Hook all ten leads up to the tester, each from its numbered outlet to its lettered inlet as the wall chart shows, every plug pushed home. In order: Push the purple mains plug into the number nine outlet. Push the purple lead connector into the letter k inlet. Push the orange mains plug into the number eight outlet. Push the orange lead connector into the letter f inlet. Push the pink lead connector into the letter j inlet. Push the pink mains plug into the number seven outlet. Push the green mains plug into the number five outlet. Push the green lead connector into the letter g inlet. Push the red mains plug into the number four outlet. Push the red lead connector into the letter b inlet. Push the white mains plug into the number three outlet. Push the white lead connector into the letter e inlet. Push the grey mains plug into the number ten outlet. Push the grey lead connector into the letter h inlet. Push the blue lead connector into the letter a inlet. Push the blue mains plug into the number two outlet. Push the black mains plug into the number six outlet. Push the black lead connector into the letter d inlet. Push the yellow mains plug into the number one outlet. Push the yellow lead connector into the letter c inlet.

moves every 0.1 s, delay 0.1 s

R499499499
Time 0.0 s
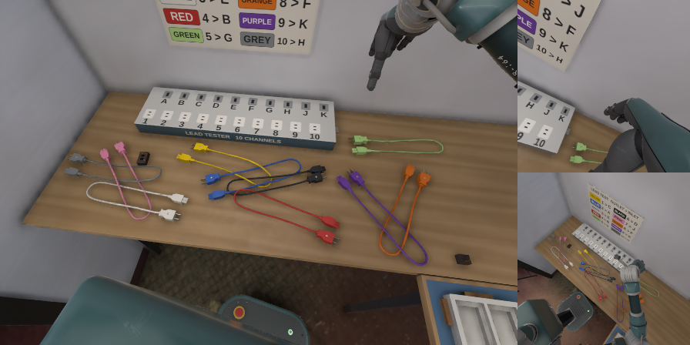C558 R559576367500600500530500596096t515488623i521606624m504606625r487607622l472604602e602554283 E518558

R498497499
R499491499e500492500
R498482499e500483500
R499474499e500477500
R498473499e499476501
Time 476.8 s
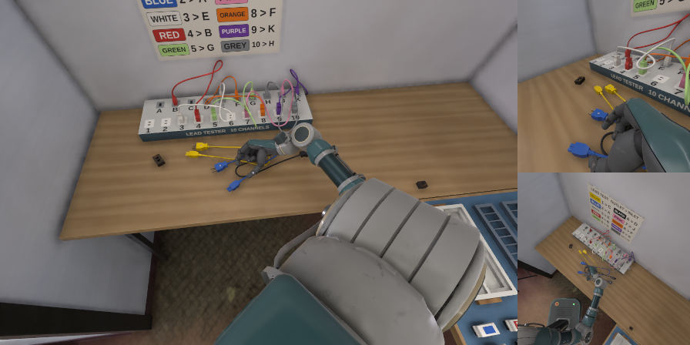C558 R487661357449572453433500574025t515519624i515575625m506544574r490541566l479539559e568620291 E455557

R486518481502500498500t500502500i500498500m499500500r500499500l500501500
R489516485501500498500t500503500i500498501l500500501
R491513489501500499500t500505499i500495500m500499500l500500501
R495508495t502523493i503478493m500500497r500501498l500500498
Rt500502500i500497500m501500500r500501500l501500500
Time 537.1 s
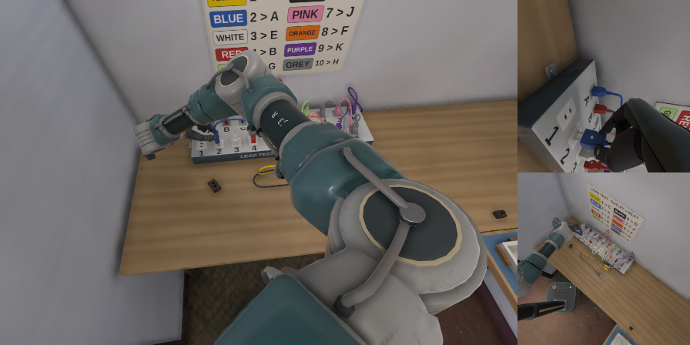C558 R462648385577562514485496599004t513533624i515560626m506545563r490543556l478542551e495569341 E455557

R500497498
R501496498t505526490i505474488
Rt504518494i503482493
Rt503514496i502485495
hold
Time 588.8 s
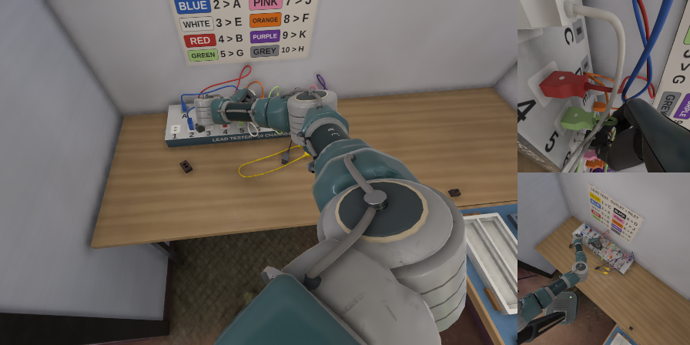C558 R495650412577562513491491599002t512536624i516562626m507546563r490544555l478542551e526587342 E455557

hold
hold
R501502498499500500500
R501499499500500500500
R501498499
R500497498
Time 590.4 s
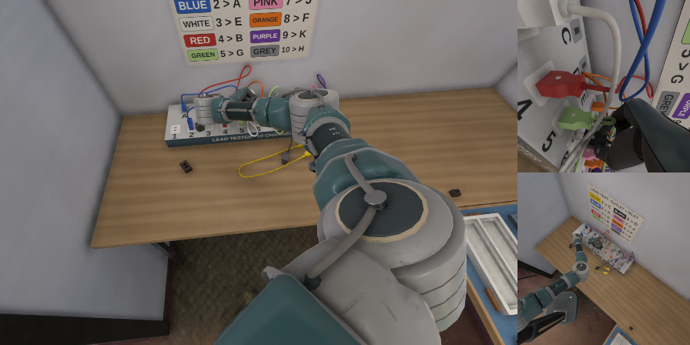C558 R496649411577562513491491599004t513535624i517562626m507546563r490544555l478542551e527586342 E455557

R500501498
R500502498
R500503498
R500503498
hold
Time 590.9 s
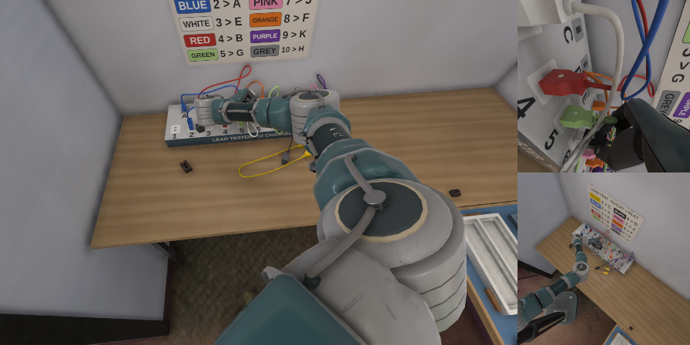C558 R496649410577562512491491599004t513535624i517562626m507546563r490544555l478542551e527587342 E455557

R498501498t503516495i502484494
R497501497
R497501497
R498502497t503518493i502481493
Rt504521492i503478492
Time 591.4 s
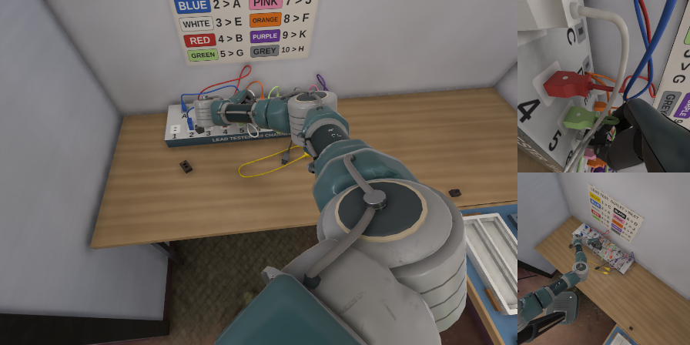C558 R495650410577562513491490599003t513535624i516562626m507546563r490544555l478542551e526587341 E455557

Rt504524491i503475491
Rt505526490i505473489
R500501498t505528488i505470487
Rt507533484i507466483r500500501
R501500498499500505500t508539479i509460478
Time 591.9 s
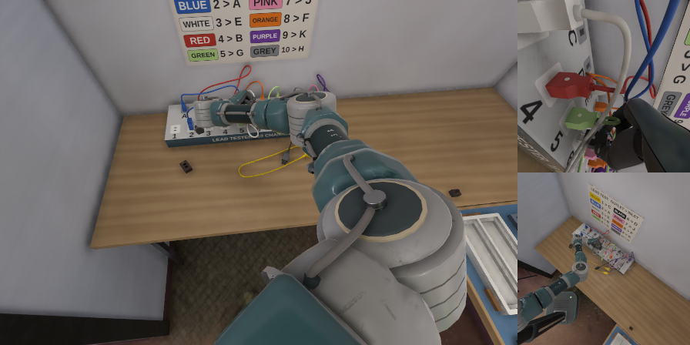C558 R495651410577562513491490599003t512536624i515562626m507546563r490544555l478542551e526588341 E455557

R501501498499499510500t508540478i509460477
R502502497499499508500i509459477
R501505496
R500507496499500501500
R500509495
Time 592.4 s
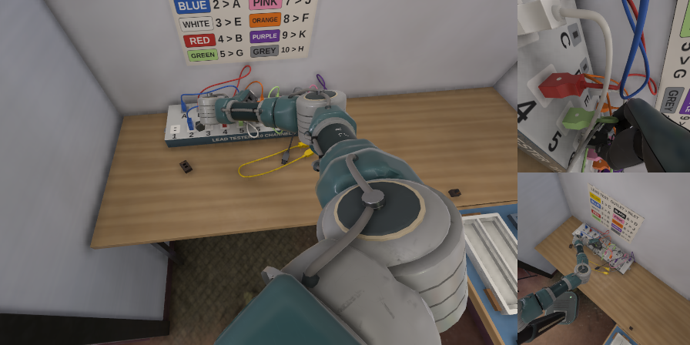C558 R495651410571569513492490599001t512538624i515563626m507546563r490543556l478542551e530587342 E455557

R501509495
R501511494
R501513494
R502516493
R502518493
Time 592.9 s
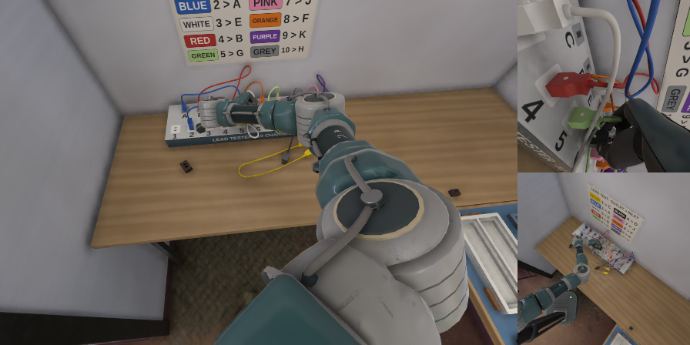C558 R495653410571569514492489599000t511540623i515565626m507546563r490543556l478542551e530588342 E455557

R503518493498500500500
R503517491
R503517491
R503516491
R503516490
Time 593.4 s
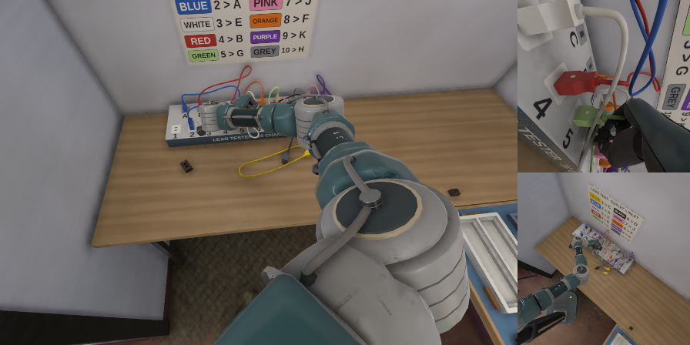C558 R495654410571569515492487599000t511544622i514570626m507546563r490543556l478542551e530589342 E455557

R503516490t509531482i510450476
hold
hold
hold
R502509496497500500500t509528483i510449476e499499501
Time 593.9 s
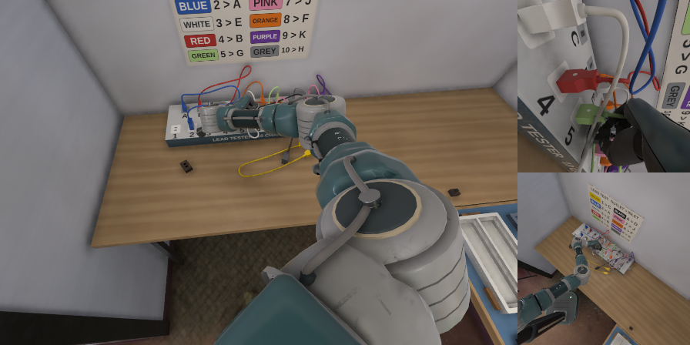C558 R495655409570569516492486599000t511547621i514573626m507546563r490543556l478542551e531589342 E455557

R502504499500500500500t507517491i507458485m500499502r500499501l500499501
R501500501t505494500i503481496m500499506r500499504l501498505
R500497502t504478502i501500499m500498509r500498505l500499505
R500498500t504478502i500505499m500499508r500498508l501498507
Rt503479502i500507500
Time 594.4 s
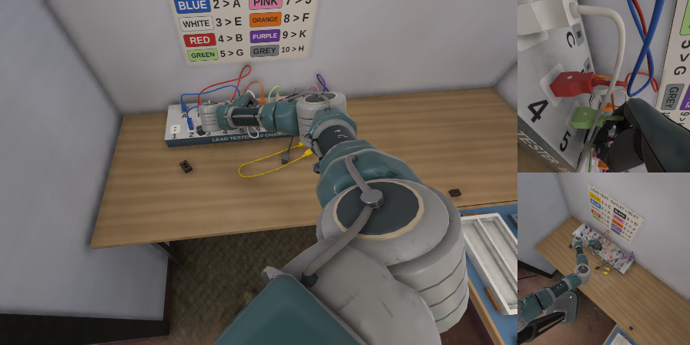C558 R495654409570569516492486599007t514533623i515567625m507544570r490542561l478540555e531588341 E455557

Rt501491501i500506500r500499504
Rt500499500i500504500m500500502
Rr500500501
hold
hold
R500499499i500500501
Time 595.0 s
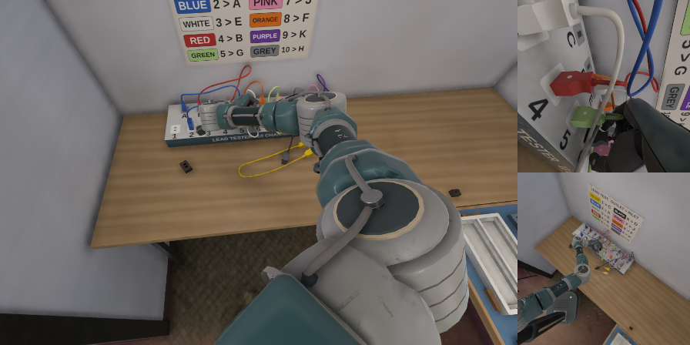C558 R495654409570569516492486599023t516521624i515574625m507543574r490540566l479539559e531588341 E455557

R496493498t499493500i500507500
R489483496500500501500i500508500
R484475492500500504500i500508499
R486471488500499509500t500498500i500505500
R491470484499498515500
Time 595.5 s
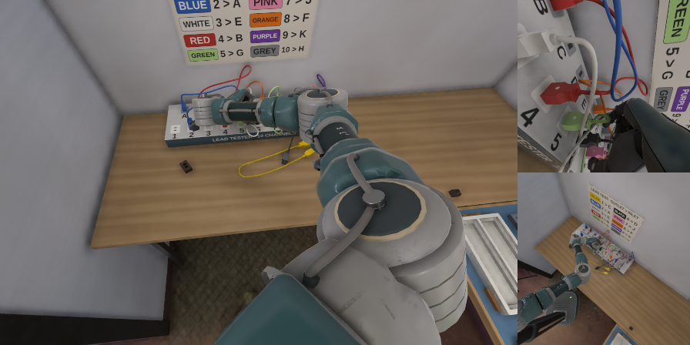C558 R491647407568572516492486599033t515514624i515581625m507543574r490540566l479539559e531586342 E455557

R495469481499497519500
R498466479499497519500i500498500
R499461479499498517500i500496500e534479500
R500457479499499512500
R500452480499499507500
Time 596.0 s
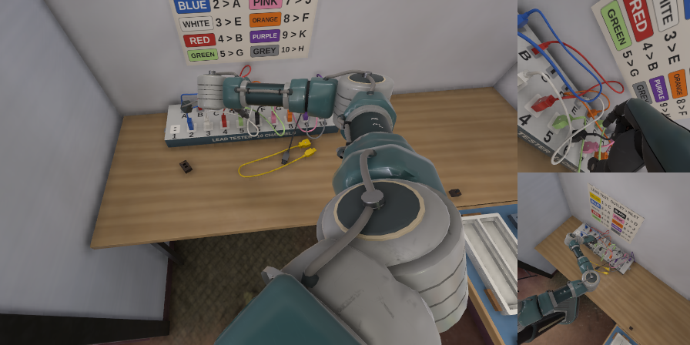C558 R488630398542589517492485599033t515514624i515581625m507543574r490540566l479539559e548578343 E455557

R501448480499499503500
R502445480499500501500
R502445480
R502445480e503482503
R502456484
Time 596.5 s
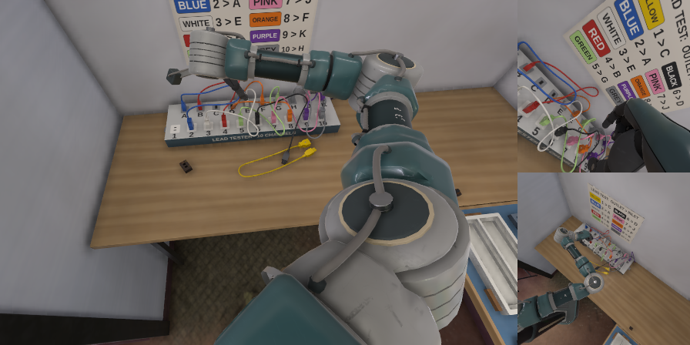C558 R488603388537591516492486599032t515514624i515580625m507543574r490540566l479539559e554569343 E455557

R501477491
hold
R500500499
hold
B500498500
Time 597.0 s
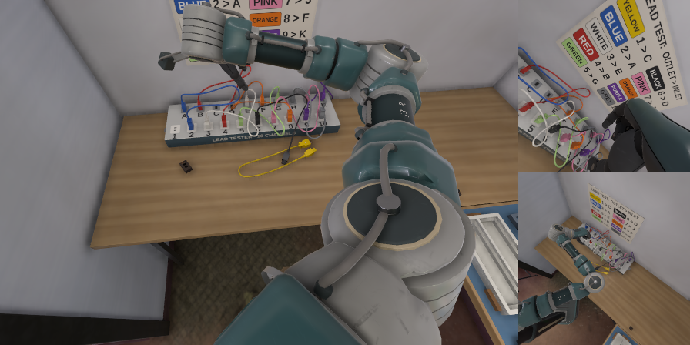C558 R489594385538591515492487599032t515514624i515580625m507543574r490540566l479539559e554565344 E455557

B498493500
B495484500
B493475500
R503500500 B491467500
B489461500
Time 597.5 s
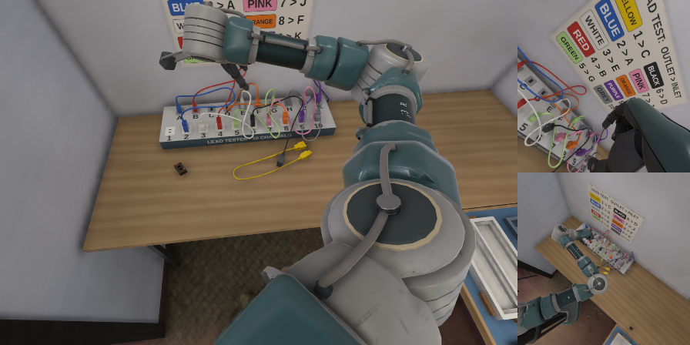C558 R490594386538591515492486599032t515514624i515580625m507543574r490540566l479539559e554565344 E455557

B487457500
B487454500
B487453500
B487453500
B487455500
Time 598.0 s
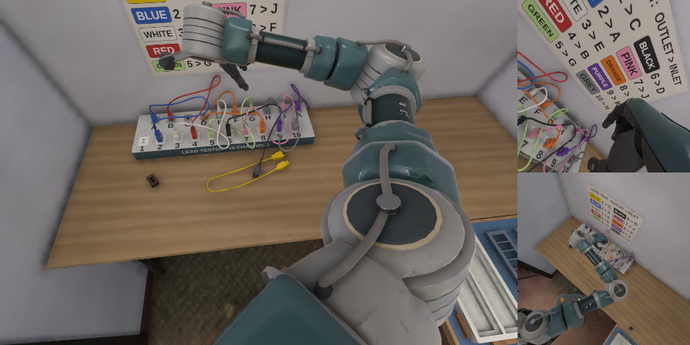C558 R489594386538591515492487599032t515514624i515580625m507543574r490540566l479539559e552565343 E455557

B488458500
B489463500
B491469500
B493477500
B496485500
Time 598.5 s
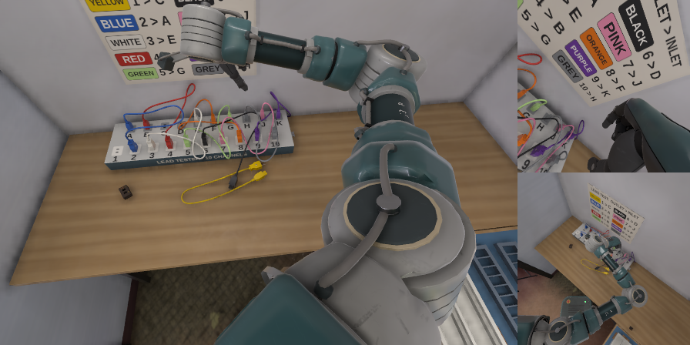C558 R488594385538591515492487599032t515514624i515580625m507543574r490540566l479539559e552565343 E455557

B498493500
hold
hold
hold
hold
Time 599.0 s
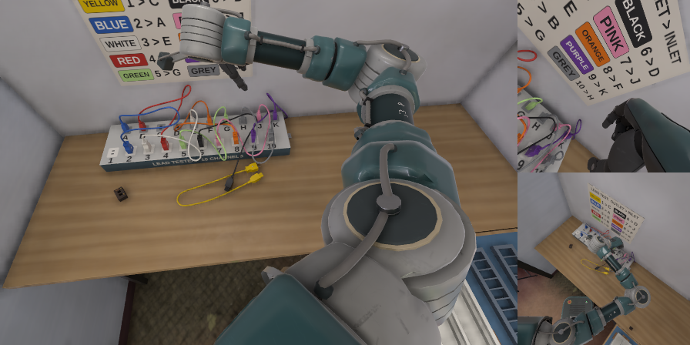C558 R489594385538591515492487599032t515514624i515580625m507543574r490540566l479539559e554565345 E455557

hold
hold
hold
hold
R499508491498492507500
R498516483496484515500
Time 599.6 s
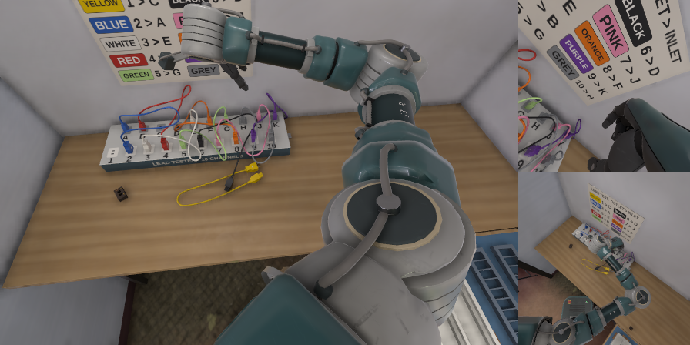C558 R489594386538591515492487599032t515514624i515580625m507543574r490540566l479539559e554565344 E455557

R499518476494480519500
R498515472493480519500
R497515469492480518500
R496516468490480517500
R497518467489480517500
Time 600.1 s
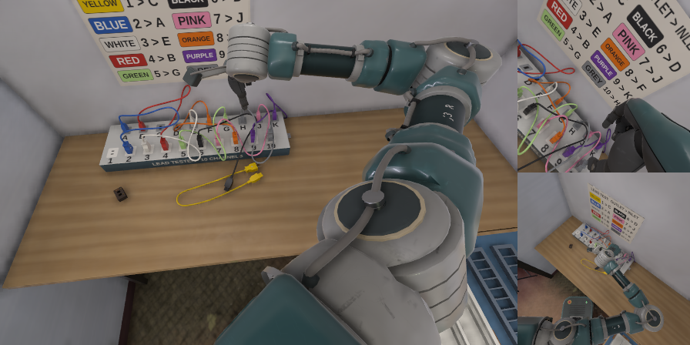C558 R487603375506599512464491593032t515514624i515580625m507543574r490540566l479539559e575557335 E455557

R497521468488480516500
R497525469487479515500
R496528472487480514500
R497529478488482513500
R497530483488484511500
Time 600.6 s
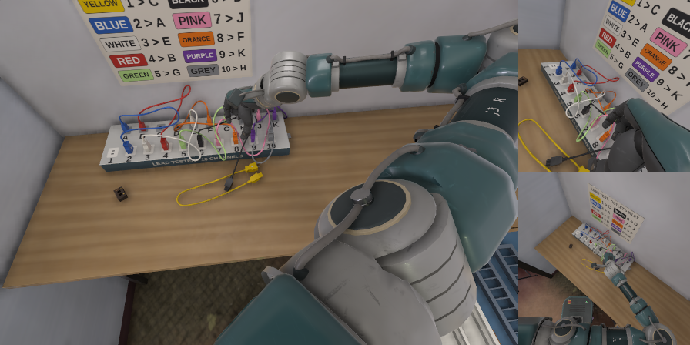C558 R484615359480597487435497576032t515514624i515580625m507543574r490540566l479539559e587546326 E455557

R496532489489486509500
R495534494490487507500
R495536497491488506500
R494537500491488506500
R492544507489486506500
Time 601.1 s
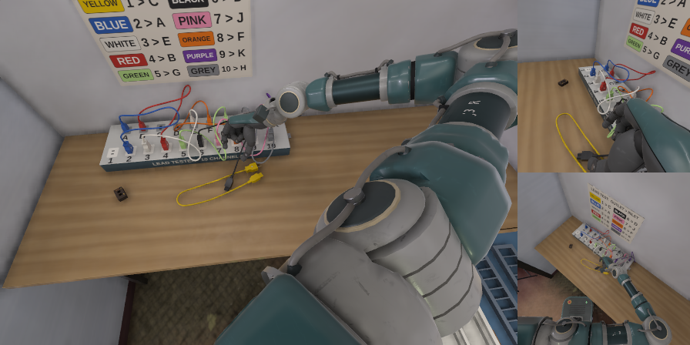C558 R482632353473588462418499558032t515514624i515580625m507543574r490540566l479539559e583553329 E455557

R490549516487483507500
R489543522488484507500e458554515
R491535523490487505500
R492528524492489504500
R495521516494492502500
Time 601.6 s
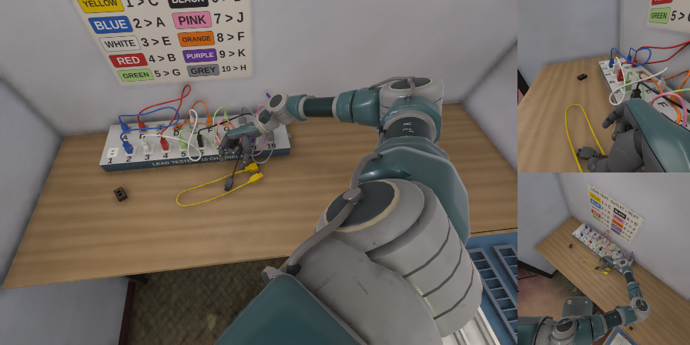C558 R478653360477575438406500535032t515514624i515580625m507543574r490540566l479539559e565577336 E455557

R498511509498497500500
R501511509m499500500
Rl499501501
hold
R501514502497501496500t500505500i500494500
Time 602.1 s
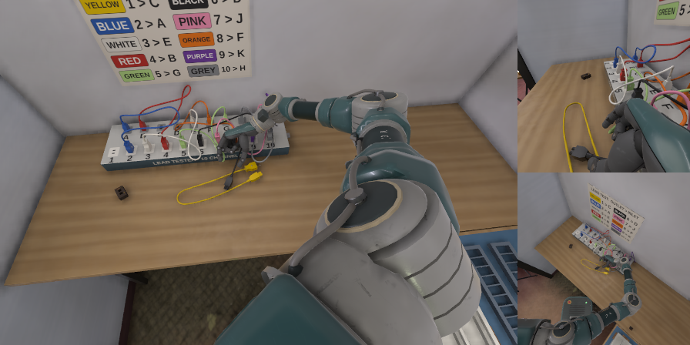C557 R476657365478575437404497529032t515514624i515580625m506543574r490540566l480539559e556584340 E455557

R500521492503503492500t500510500i500489500
R500526482506503490500t501511499i501489499m501500499r500500499l500500499
R500525477507503491500t502525494i503476494m501500497r500500497l500500497
R499519474506503494500t504538486i506464485l500500497
R499522473501501496500t504535485i506467485m500500497r500500497l501500497
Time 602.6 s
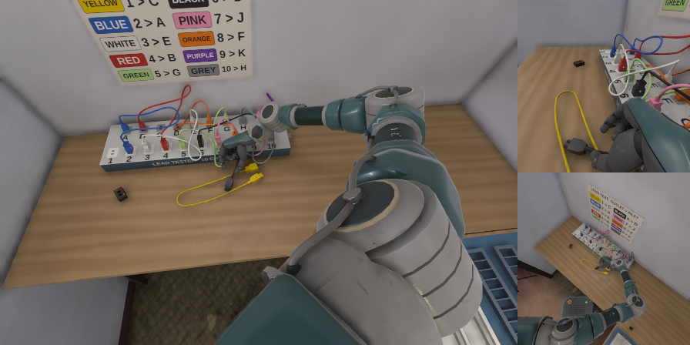C558 R476664360482586452406500535012t516528623i516566624m506543573r490540565l479539558e563579336 E455557

R498514485499501498500t498484505i497516506m500500502r500500502l500500502
Rr500500502l500499502
R501504495l500500502
Ri498519505m500501502r500500501l500500502
Ri497521504
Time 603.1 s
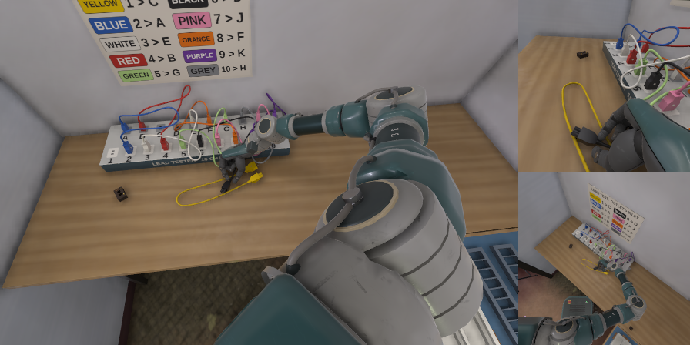C558 R475669354485587453407503536006t515527624i517554622m507543573r490540565l479539558e563580336 E455557

Ri497524505
Ri498516503
Ri499507501
Rt500503500i499505501m499500500
R499501496499502501500t500507500i499496500
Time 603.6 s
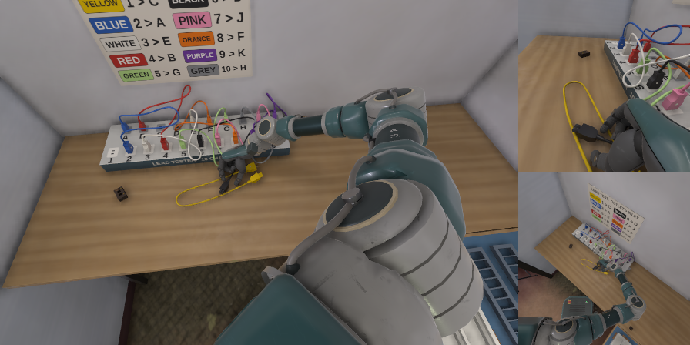C558 R476670353485587453407503536017t515524625i515569626m507544574r490540566l479539560e563580336 E455557

R498501492496506503500
R498501488494508504500t500506500i500495500
R498501486493508505500t500505500i501494500
R498501489495507504500t500504500i501494500
Rt499500500i500498500
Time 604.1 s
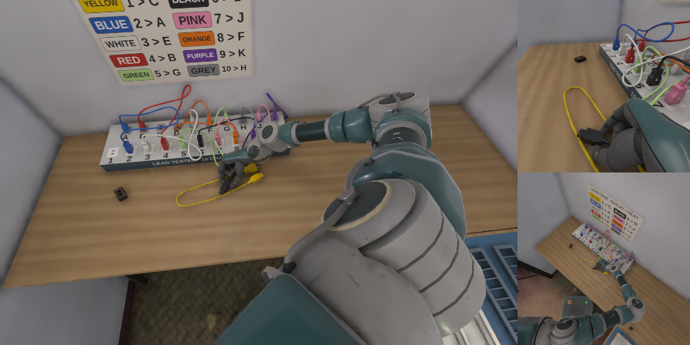C558 R474670350476582449410501544006t516533625i515564626m506544574r490540566l479539560e566582334 E455557

Rt501511496i502487496m500500499r500500499l500500499
Rt502522492i504477491m501500497r500500497l501500497
R501500498t502529488i505471487
Rm500500497r500500497
R500499499t502528488m500500497r500500497l501500497
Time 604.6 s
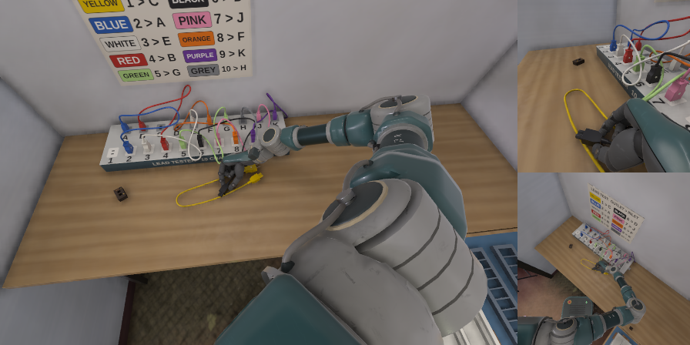C558 R474670348473581448412501547002t516535624i517560625m507544572r490540563l479539558e566583333 E455557

Rm500500497
Rm500500497r500500497
Rm500500497r500500497l500500498
Rt502526489i504475489
Rt501515494i502485494m500500501r500500501l500500501
Rt500498499i500501499m500501504r499500504l500500503
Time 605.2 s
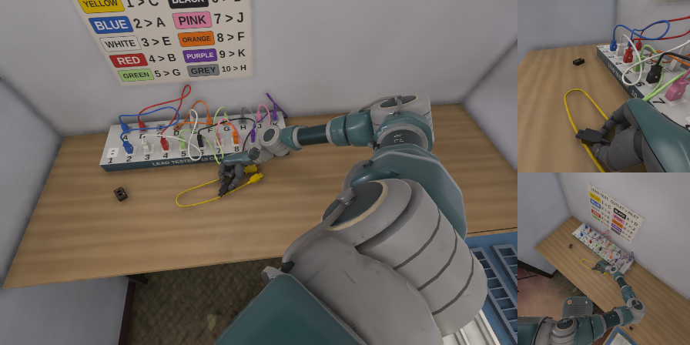C558 R474670348473581447412501547002t516535624i516560625m507544567r491540559l479539553e566583333 E455557

Rt499490500i499508500
R500499499t499489500i499509500m500501504r500500502l500500502
Rt499489501i499509501r500500502l500500502
Ri499504501r500500502
Rt499495500m500499501r500500502l500500502
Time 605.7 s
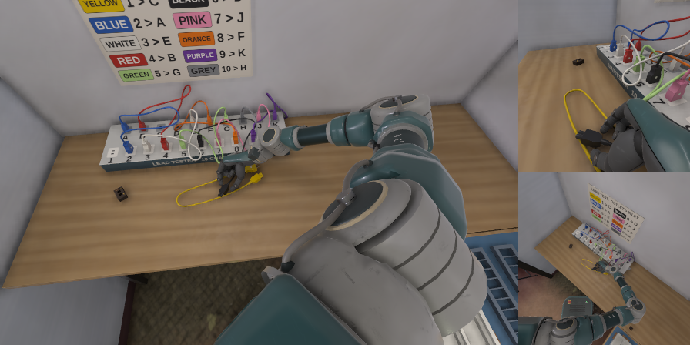C558 R474670348473581448412501547018t516524624i515569625m507545572r490540563l479539557e567583333 E455557

Rt499497500r500500502l500500502
Rt499498500m500499501
R499500497498500499500t500502500i500500499m500499501r500501501
R497499494495501496500t499500500i500498499
R494499492492502494500t500505499i501492498
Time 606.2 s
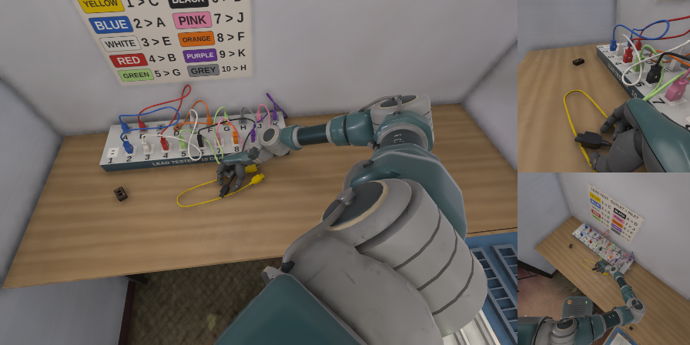C558 R474670348473580446412502547020t515522624i515570625m507544573r490540566l478539560e566582333 E455557

R492499491490503493500t501511498i502487497m500500497r500500498l500500498
R493499492491502494500t502520495i503480494r500500497l501500497
R496498495495501496500t500499501i499506501m499500501r500500501l501500500
Ri498510502
Rt500495501i498511502m500500502r500500502l500500502
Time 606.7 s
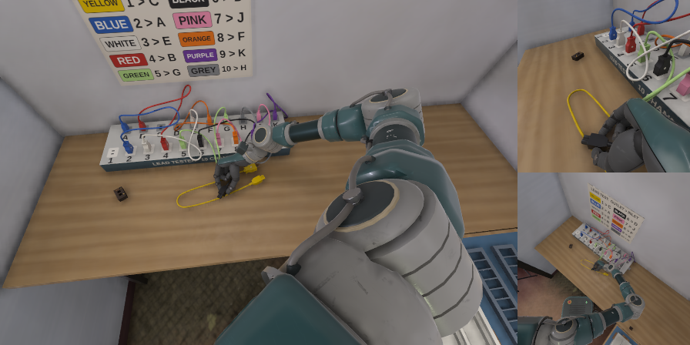C558 R471669345479575437415517549010t515528624i516563624m506543572r490540565l479539558e563581336 E455557

Rt500497501i499505501m500500501l500500501
Rt500499500
hold
R500500498499500500500t500506500i500497500
R498500495497499500500i500496500
R497500493496499499500i500495500
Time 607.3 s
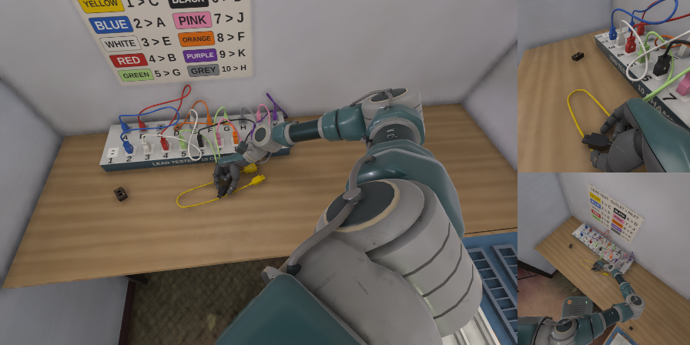C558 R471669345479575437415517549016t515525624i515569625m506543574r490540566l479539560e562581336 E455557

Rt500505500i500495500
Rt500504500i500495500
Rt500500499i500497500
Rt501510497i502490497m500500499r500500499l500500499
Rt502521493i503480493m500500497r500500497l500500497
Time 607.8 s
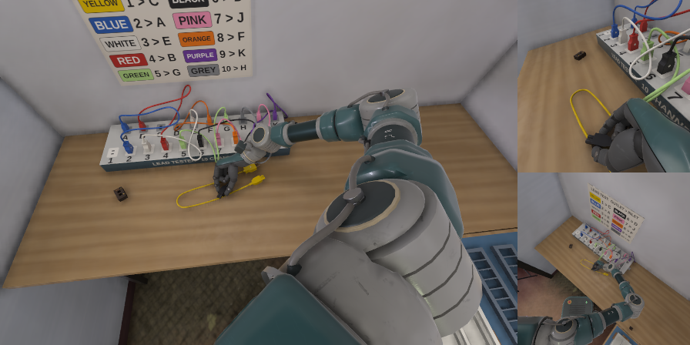C558 R471669343480573434414520548008t515530625i515564626m506543574r490540566l479539560e562582336 E455557

hold
Rt501515496i502487496m500500497r500500497
Rm500500497r500500497l501501498
R500500498m500500497l501501498
Rm500500497r500500497l501501498
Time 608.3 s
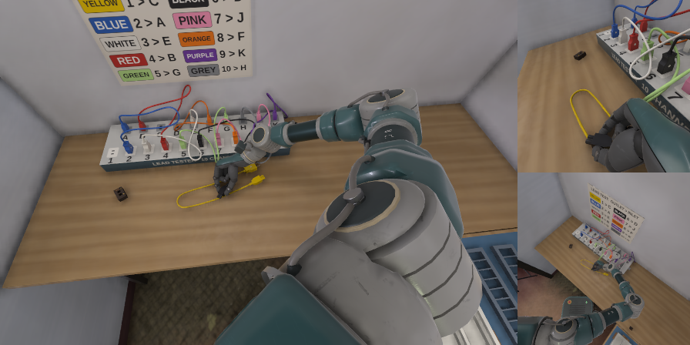C558 R471669343480573434414520548006t515531624i516562625m506544570r490540562l479539556e561582336 E455557

Rm500500497r500500497l500500498
hold
Rm500500497r500501497l500500498
Rt501515495i501486495m500500497l500501498
R500488497t501517495i502485495
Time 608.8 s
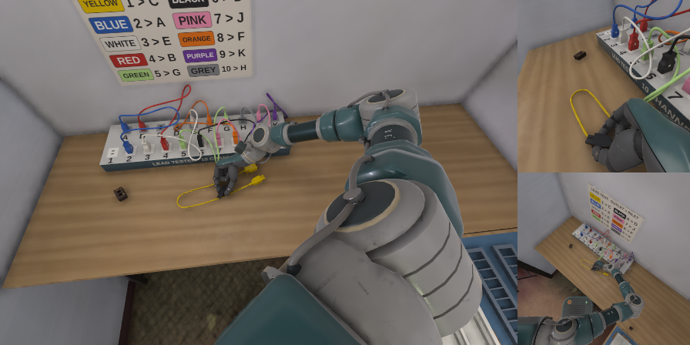C558 R471669343480573434414520548006t515531624i516562625m506544566r491541558l479540553e561582336 E455557

R501472494501500500500m500501498r499501499l500501499
R503459486503500500500l500501499
R506455477505500501500t502518494i503483494r499501499
R508451475506499501500r500502499
R508447479508499500500t503521493i503480493
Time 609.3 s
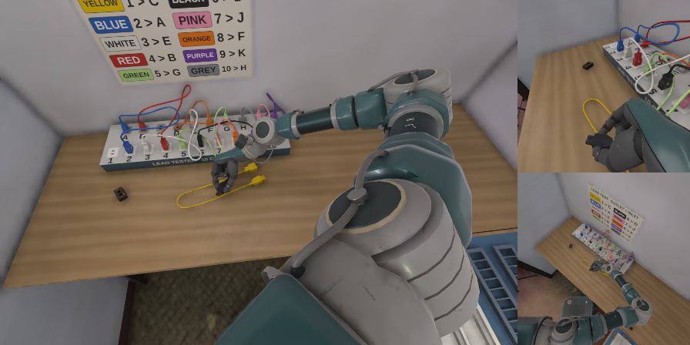C558 R473653337480576438414517549007t514532624i516562625m506545563r490542556l478542551e569571336 E455557

R507445489509499500500t503525491i503476491
R506444498509499501500t504528489i504474489
R507442504510499501500t505531487i506471486
R507441506511499501500t505533485i506468484
R508440502511499500500
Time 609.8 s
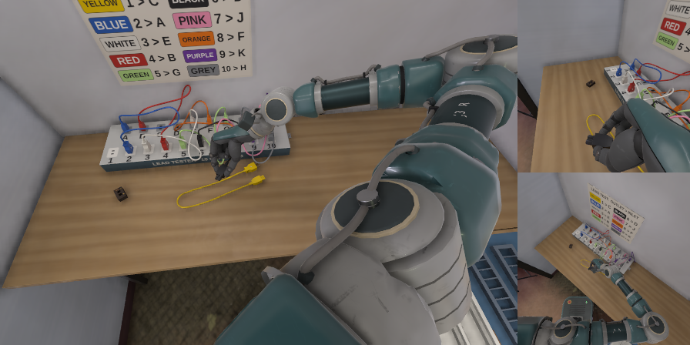C558 R477624336479585452413507549006t514532624i515561625m506545563r490543556l478542551e581554331 E455557

R508440496511498500500
R505458494508498500500t506533485
R502482496
hold
hold
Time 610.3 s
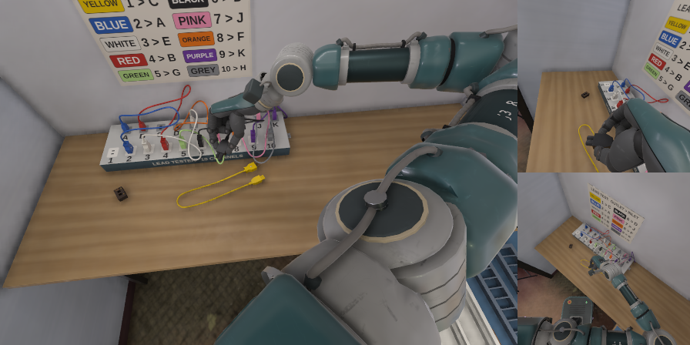C558 R479604337480591463412500548005t512533624i517561625m506545563r490543556l478542551e589545324 E455557

hold
hold
hold
R499500498t508533485
R498500498
hold
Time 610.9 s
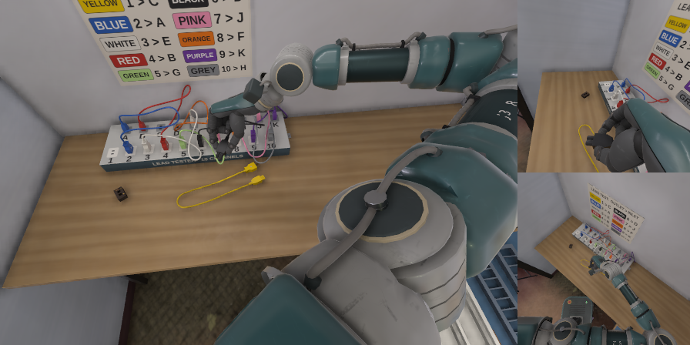C558 R479604337480591463412500548005t512533624i517562625m506545563r490543556l478542551e589545324 E455557

hold
R500499498
B501501500
B507506500
B517514500
Rt508533485 B528522500
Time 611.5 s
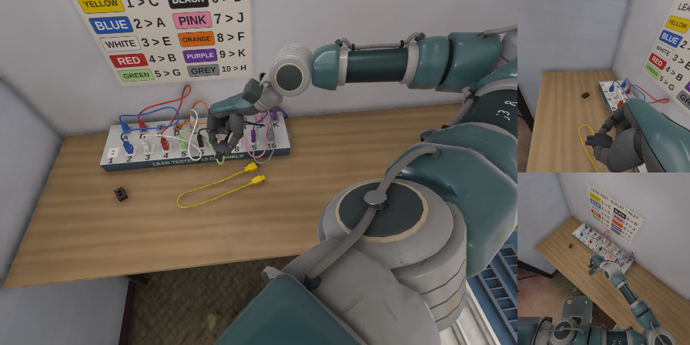C558 R479604337479590463412500548005t513532624i517561625m506545563r490543556l478542551e588545324 E455557

B537530500
Rt508532486i504470486 B543536500
Rt506525491i502477491m500501499l500500499 B548540499
Rt505516495i501486495r500500499 B551541499
Rt503517495 B552542499
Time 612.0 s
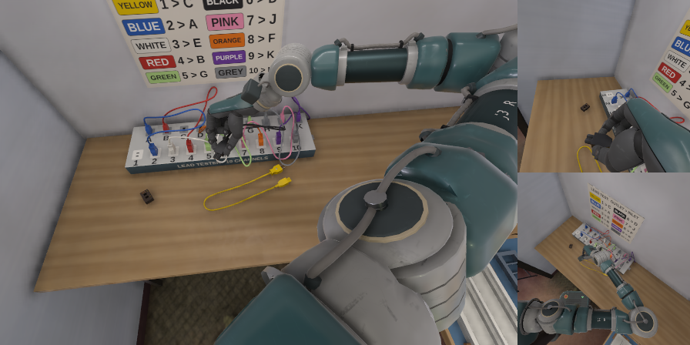C558 R478604336480591463412500548006t516532624i515562625m506545563r490543556l478542551e588546324 E455557

Rt501517495 B551541499
Rt499517495r499500500 B547539499
B542534499
B535529500
B526521500
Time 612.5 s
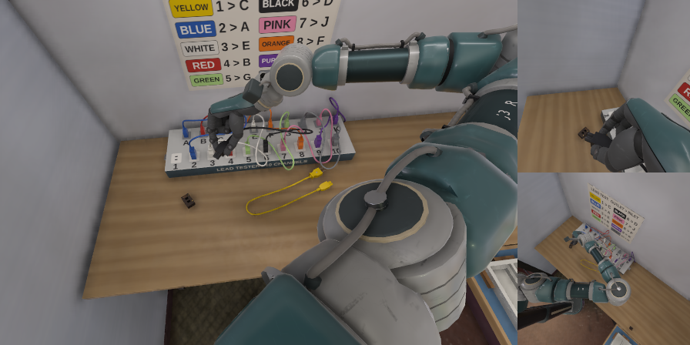C558 R479604337480591463412500548007t517532625i515562625m506546562r490543555l478542550e590545324 E455557

B516514500
B507505500
Rt499516495i502484495l500500501
hold
R499500499
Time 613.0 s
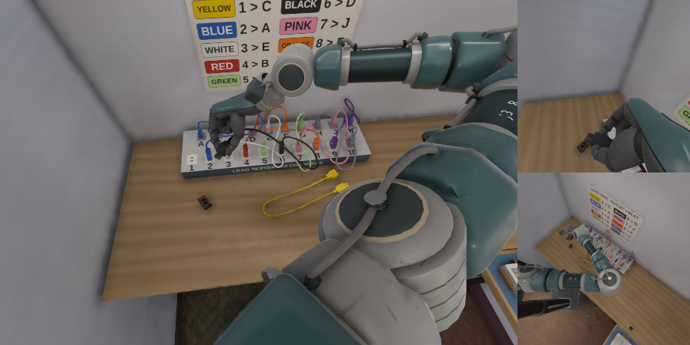C558 R480604337480591463412500548007t517532625i515562625m506546562r489543555l478542550e590545323 E455557

hold
hold
hold
hold
hold
